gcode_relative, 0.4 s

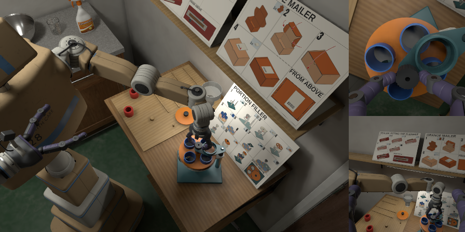R 283 -26 669, 18 98 -7, 98 -18 1, 126, tips 0 -74 146, 0 74 147. L 552 314 229, 0 0 -100, 100 -2 0, 30, tips 0 24 146, 0 -22 146. Base. Camera 734 -254 1289, -27 51 -82, 89 46 0

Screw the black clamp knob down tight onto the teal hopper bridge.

T1 G91 G1 X0.3 Y0.4 Z0.0
T2 G91 G1 X0.2 Y0.5 Z-0.1 A0.0 B0.4 C16.6 S39.9
T2 M100 (thumb) 0.0 3.8 0.1
T2 M100 (index) 0.0 -3.8 0.1
